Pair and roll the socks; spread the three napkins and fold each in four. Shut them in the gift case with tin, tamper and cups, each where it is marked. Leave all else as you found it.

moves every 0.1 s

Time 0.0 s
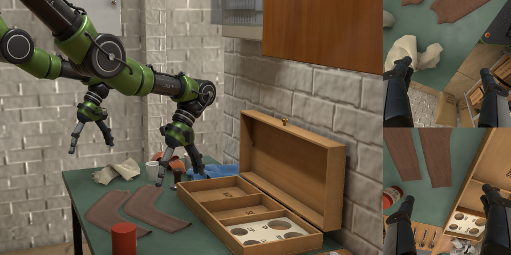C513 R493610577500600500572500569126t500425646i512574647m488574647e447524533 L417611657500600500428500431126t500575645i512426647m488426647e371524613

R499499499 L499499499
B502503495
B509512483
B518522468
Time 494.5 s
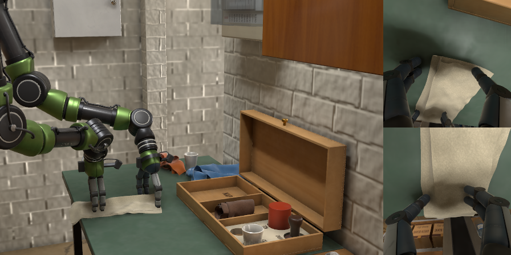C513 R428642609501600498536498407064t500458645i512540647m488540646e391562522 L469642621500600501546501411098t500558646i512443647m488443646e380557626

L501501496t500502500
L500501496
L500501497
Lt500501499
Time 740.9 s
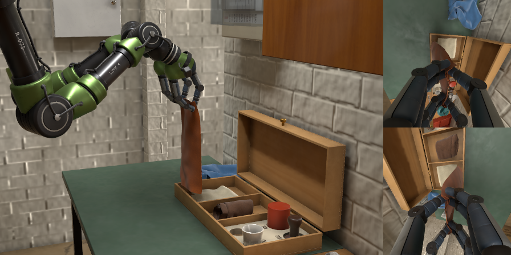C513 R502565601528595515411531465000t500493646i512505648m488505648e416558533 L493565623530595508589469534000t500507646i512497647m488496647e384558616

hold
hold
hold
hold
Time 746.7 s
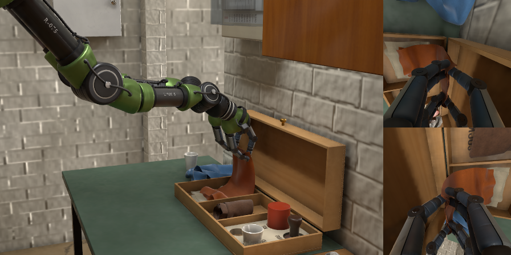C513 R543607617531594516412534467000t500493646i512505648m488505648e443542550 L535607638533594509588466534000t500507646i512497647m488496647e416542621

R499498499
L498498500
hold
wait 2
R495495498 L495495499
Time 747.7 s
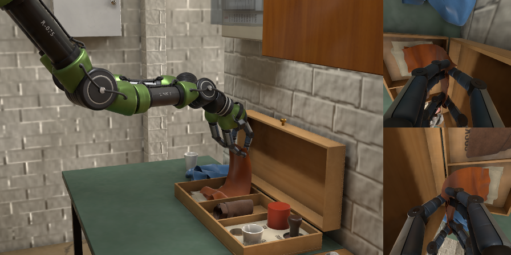C513 R539603615531594516412534467000t500493646i512505648m488505648e439545547 L531603637533594509588466534000t500507646i512497647m488496647e411546620

R479477492 L479477492
R480476492 L480476493
R481476492 L481476493
R482476492499500501500 L481476493500500501500
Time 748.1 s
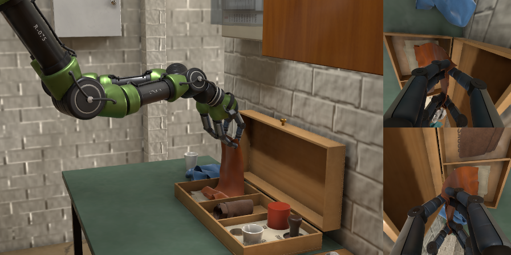C513 R533595613531594516412534467000t500493646i512505648m488505648e433550543 L524595635533594509588466534000t500507646i512497647m488496647e403550619

R482475493 L481475493
R481475492 L481475493
R481475492 L480475493499500501500
R480476492499500501500 L480475493
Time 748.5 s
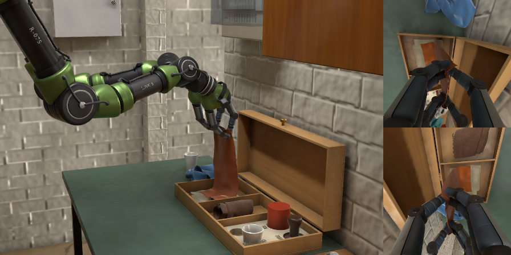C513 R527587610530594515412534466000t500493646i512505648m488505648e428553541 L518587633533594509588466534000t500507646i512497647m488496647e398553618

R480476492 L480476493499500502500
R480476493499500502500 L480477493
R480477492 L480477493
R479477492 L478478493
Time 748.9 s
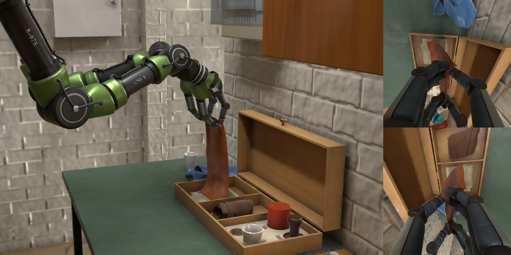C513 R520579608529595515412532466000t500493646i512505648m488505648e425554539 L512579630531595508588468534000t500507646i512497647m488496647e395555618

R478479491 L477479492500500501500
R476481491500500501500 L476480491
R475483490 L475483491
R473487490 L473486490
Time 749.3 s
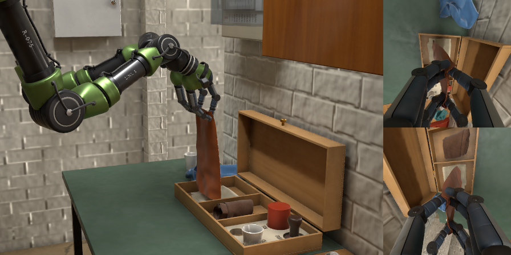C513 R512573605528595515411531466000t500493646i512505648m488505648e421556537 L504573627531595508589468534000t500507646i512497647m488496647e390556617

R474490490 L473490490
R477494490 L476494491
R481497492 L481497493
R488500495 L488499496
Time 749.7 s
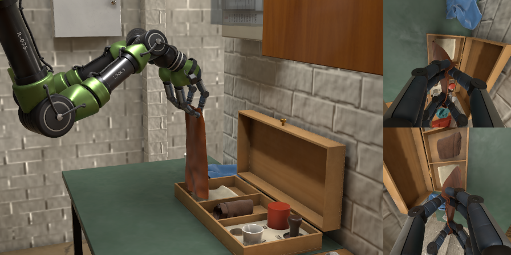C513 R504570602528595515411531466000t500493646i512505648m488505648e416558533 L496570624531595508589468534000t500507646i512497647m488496647e384558616

hold
R498500499
hold
hold
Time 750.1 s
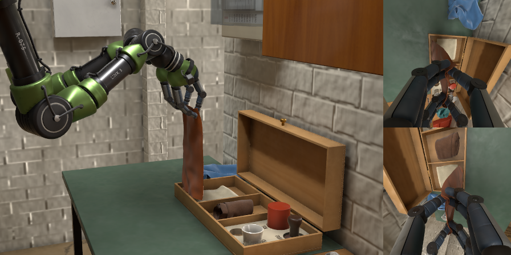C513 R503570602528595515411531466000t500493646i512505648m488505648e416558533 L495570624531595508589469534000t500507646i512497647m488496647e383559616

hold
hold
hold
hold
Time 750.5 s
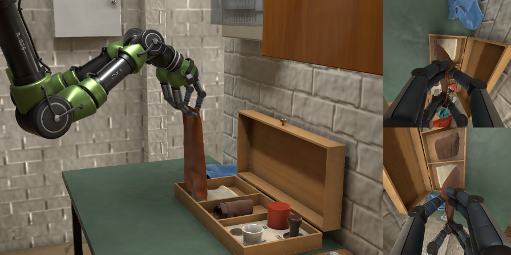C513 R503570602528595515411531466000t500493646i512505648m488505648e416558533 L495570624531595508589469534000t500507646i512497647m488496647e383559616

hold
hold
hold
hold
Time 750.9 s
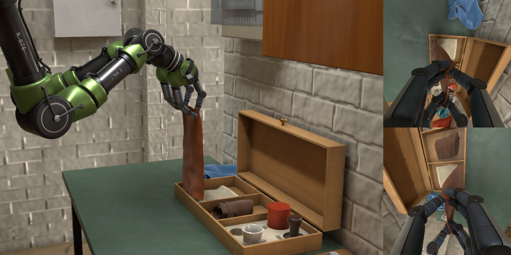C513 R503570602528595515411531466000t500493646i512505648m488505648e416558533 L495570624531595508589469534000t500507646i512497647m488496647e383559616

hold
hold
hold
R500504499 L500503500
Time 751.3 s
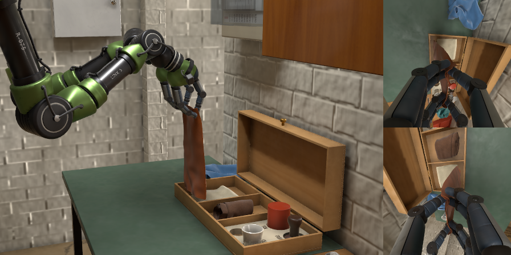C513 R503570602528595515411531466000t500493646i512505648m488505648e416558533 L495570624531595508589469534000t500507646i512497647m488496647e383559616

R500508499 L500508500
R501514500 L501514501
R504517501 L504517502
R510516503 L510515504
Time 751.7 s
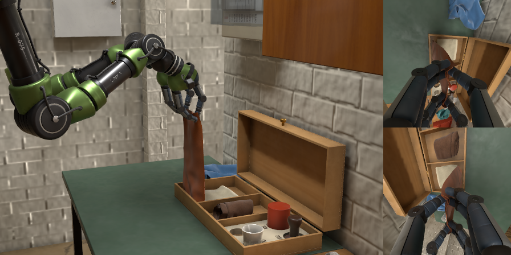C513 R503574602528595515411531466000t500493646i512505648m488505648e415559532 L495574624530595508589469534000t500507646i512497647m488496647e382559616

R516512505 L515512506
R519510507 L519510507
R520510507 L520510508
R520510507 L519510508
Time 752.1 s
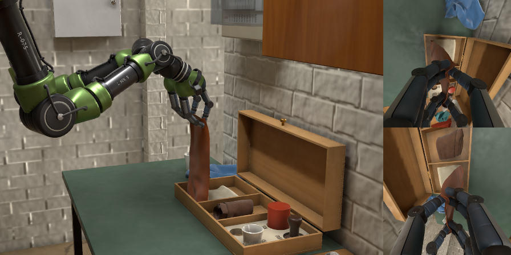C513 R509578604527595514411531466000t500493646i512505648m488505648e418558534 L501578626530595508589469534000t500507646i512497647m488496647e386558617

R519510507 L519510508
R518511507 L518511507
R518513507 L517513507
R517514506 L517514507
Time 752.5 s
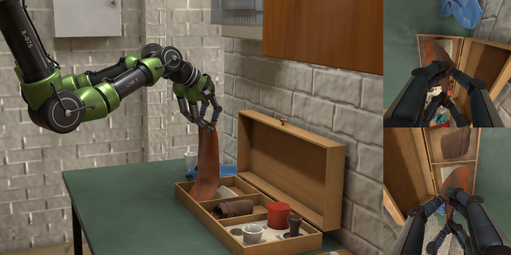C513 R516582607527595514411531466000t500493646i512505648m488505648e422556537 L507582629530595508589469534000t500506645i512498647m488496646e391556617

R517515506500500499500 L516515507
R516515505 L516515507
R515516505501500498500 L515516506500500499500
R515516505 L515516506501500498500t500476486
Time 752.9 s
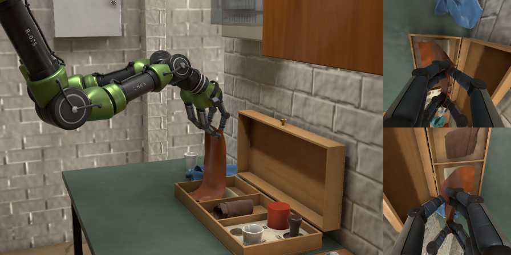C513 R521588609528595514411531466000t500493646i512505648m488505648e425554539 L513588631530595508589469534000t500506645i512498647m488496646e395555618

R515516505 L515516506
R516516505 L514516506
R516515505500501499500 L515515506
R515516505 L515515506500500498500
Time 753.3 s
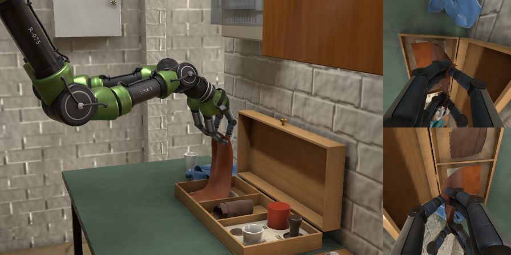C513 R527593611529595515412532466000t500493646i512505648m488505648e429552541 L518593633531595508588468534000t500506645i512498647m488496646e399553619

R515516506501500498500 L515516506
R515516506 L515516506
R515516505 L515515506501500499500
R515515505 L515515506
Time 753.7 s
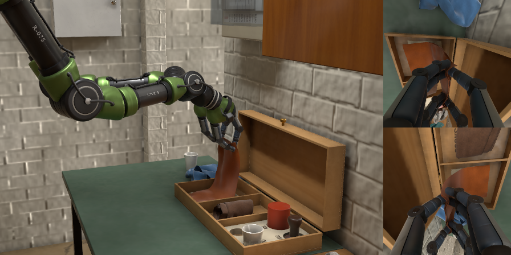C513 R532599613530594515412534466000t500493646i512505648m488505648e432550543 L524599635533594509588466533000t500506645i512498647m488496646e403550619

R515516505 L515515506
R515515505 L514516506
R514515505 L513515506
R512513504 L511513505
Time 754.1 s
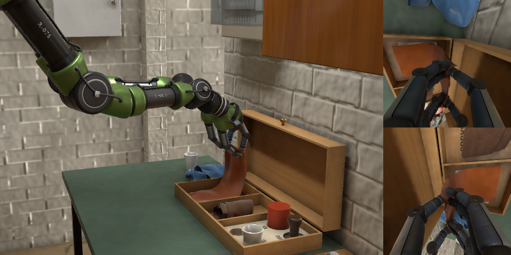C513 R538605615530594515412534466000t500493646i512505648m488505648e438546547 L529605637533594509588466533000t500506645i512498647m488496646e409547620

R509510503 L508510504
L505505502
hold
hold
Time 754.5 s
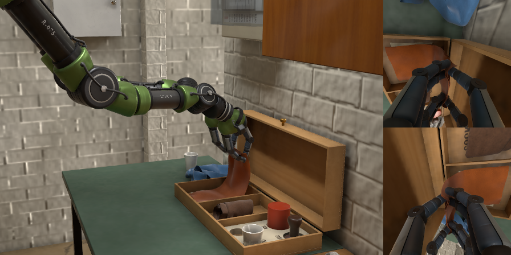C513 R540608616531594515412534466000t500493646i512505648m488505648e440544549 L532608638533594509588466533000t500506645i512498647m488496646e413544621

hold
R499499500
hold
hold
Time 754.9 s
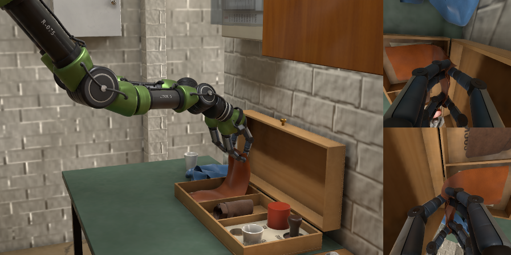C513 R540608616531594516412534466000t500493646i512505648m488505648e441544549 L532608638533594509588466533000t500506645i512498647m488496646e413544621

R497502498 L497502499
R495506497 L495506498
R492511495 L491511496
R489515494 L489515495
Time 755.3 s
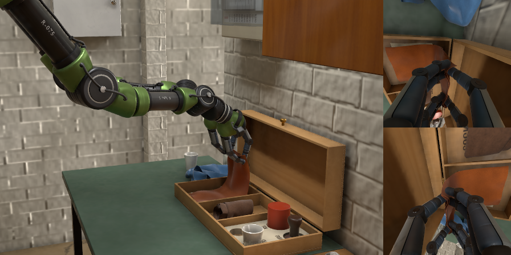C513 R539610615531594516412534466000t500493646i512505648m488505648e440544548 L531610637533594509588466533000t500506645i512498647m488496646e412545621

R487517493 L487517494
R486517493 L485517494
R485517492 L485517493
R485516492 L484516493499500500500
